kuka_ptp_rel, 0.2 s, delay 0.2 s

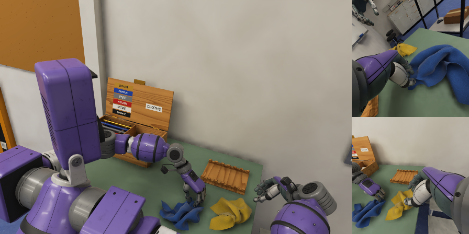R joints 138 97 -87 76 129 -79 -5, 425 -500 182, 1 64 -77, 100 -1 0, 30, tips 15 25 124, 21 69 125, 4 69 125, -12 69 121. L joints 119 -10 -92 65 107 -53 -32, 449 -268 16, -1 -2 -100, 18 98 -2, 11, tips 15 -32 125, 21 -60 126, 4 -57 125, -12 -57 122. Torso joints 330. Base. Camera -279 -447 787, 83 32 -46, 39 -92 6

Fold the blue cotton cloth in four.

R: PTP_REL {A1 0.01, A2 0.03, A3 0.02, A4 0.05, A5 -0.01, A6 0.00, A7 0.02}
R: GRIP(29.5)
L: PTP_REL {A1 0.12, A2 0.08, A3 0.08, A4 0.15, A5 0.00, A6 -0.08, A7 0.11}
L: GRIP(0.0)
L: SET_thumb({thumb_x -0.1, thumb_y -3.1, thumb_z 0.2})
L: SET_index({index_x 0.0, index_y -3.7, index_z -0.9})
L: SET_middle({middle_x 0.0, middle_y 2.7, middle_z 0.2})
L: SET_ring({ring_x 0.0, ring_y 3.1, ring_z 0.1})
